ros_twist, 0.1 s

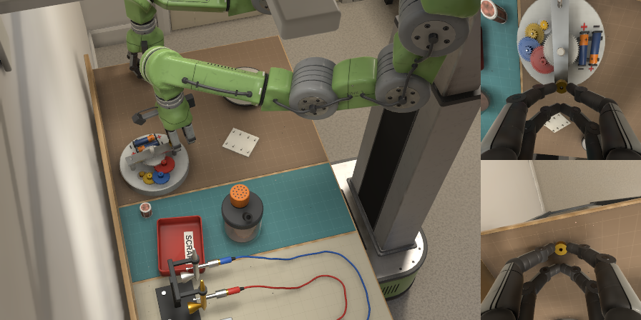R 532 -275 17, 2 9 -100, -98 17 0, 14, tips 18 -15 146, 18 15 146, -18 4 145, -18 -7 145. L 504 1 83, -8 -1 -100, 13 -99 0, 13, tips 19 15 146, 18 -14 146, -18 -5 145, -18 5 145. Base. Camera 616 910 1347, -15 -54 -83, -97 26 1

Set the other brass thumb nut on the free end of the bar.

right_twist: {linear: {x: 0.000, y: 0.000, z: 0.000}, angular: {x: 0.00, y: 0.00, z: 0.00}}
right_gripper: {position: 0.001}
right_thumb: {thumb_x: 0.000, thumb_y: 0.000, thumb_z: 0.000}
right_index: {index_x: 0.000, index_y: 0.000, index_z: 0.000}
right_middle: {middle_x: 0.000, middle_y: 0.000, middle_z: 0.000}
right_ring: {ring_x: 0.000, ring_y: 0.000, ring_z: 0.000}
left_twist: {linear: {x: -0.038, y: -0.008, z: 0.004}, angular: {x: 0.00, y: 0.00, z: 0.00}}
left_gripper: {position: 0.000}
left_thumb: {thumb_x: 0.000, thumb_y: 0.000, thumb_z: 0.000}
left_index: {index_x: 0.000, index_y: 0.000, index_z: 0.000}
left_middle: {middle_x: 0.000, middle_y: 0.000, middle_z: 0.000}
left_ring: {ring_x: 0.000, ring_y: 0.000, ring_z: 0.000}
cmd_vel: {linear: {x: 0.000, y: 0.000}, angular: {z: 0.00}}
